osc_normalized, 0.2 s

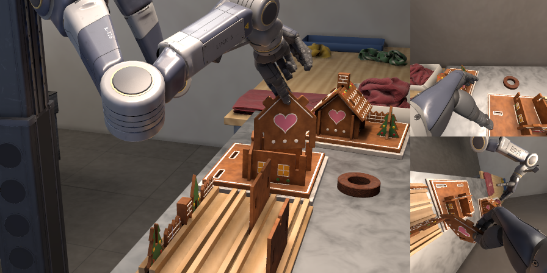R 487 -81 262, 50 5 -86, -19 98 -6, 2, tips 16 40 123, 20 58 124, 4 56 122, -10 40 66, -22 39 60. L 512 280 255, 9 -49 -86, -98 -17 0, 96, tips 15 12 123, 21 -106 124, 4 -106 125, -13 -107 122, -28 -104 102. Base. Camera 415 -1183 559, -8 94 -33, 100 8 0

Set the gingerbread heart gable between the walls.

[0.038, 0.097, -0.004, -0.007, 0.002, 0.224, 1.00, 0.000, 0.000, 0.000, 0.000, 0.000, 0.000, 0.000, 0.000, 0.000, 0.000, 0.000, 0.000, 0.000, 0.000, 0.000, 0.001, 0.002, -0.001, 0.000, 0.000, 0.000, -1.00, 0.000, 0.000, 0.000, 0.000, 0.000, 0.000, 0.000, 0.000, 0.000, 0.000, 0.000, 0.000, 0.000, 0.000, 0.000, 0.000, 0.000, 0.000]
